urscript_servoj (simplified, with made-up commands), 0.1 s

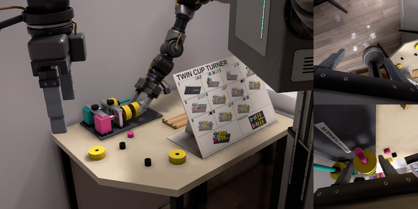R joints 57 77 -120 105 14 -5 67, 420 -441 64, 60 36 -71, -51 86 0, 68. L joints 130 32 -129 89 -76 34 140, 561 332 439, 0 0 -100, 0 -100 0, 110. Torso joints 855. Camera 466 846 668, -9 -90 -42, -99 12 -4
right: servoj([0.9874, 1.3469, -2.0874, 1.8244, 0.2473, -0.0893, 1.1727])
right: rq_move(98)
left: servoj([2.2775, 0.5516, -2.2580, 1.5500, -1.3178, 0.5917, 2.4373])
left: rq_move(0)
set_torso([0.855])

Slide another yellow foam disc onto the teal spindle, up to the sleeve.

right: servoj([1.0460, 1.4470, -2.0695, 1.9309, 0.0895, -0.1466, 1.1878])
right: rq_move(70)
left: servoj([2.2789, 0.5536, -2.2571, 1.5538, -1.3179, 0.5906, 2.4391])
